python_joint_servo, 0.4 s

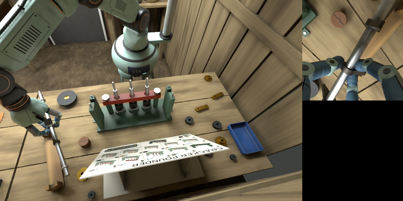R joints 41 40 65 11 66 24, 474 -396 175, 6 3 -100, 37 -93 0, 13, tips 0 -23 146, 9 4 146, -9 5 145. Torso joints 238. Base. Camera 759 -88 685, -55 14 -82, 20 98 4
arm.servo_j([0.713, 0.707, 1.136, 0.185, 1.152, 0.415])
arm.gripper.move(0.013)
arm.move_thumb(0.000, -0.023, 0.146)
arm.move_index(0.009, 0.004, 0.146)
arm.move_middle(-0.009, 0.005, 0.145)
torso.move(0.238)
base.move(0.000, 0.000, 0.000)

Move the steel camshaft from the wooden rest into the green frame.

arm.servo_j([0.644, 0.543, 1.257, 0.117, 1.309, 0.181])
arm.gripper.move(0.000)
arm.move_thumb(0.000, -0.010, 0.140)
arm.move_index(-0.010, -0.005, 0.133)
arm.move_middle(0.010, -0.002, 0.134)
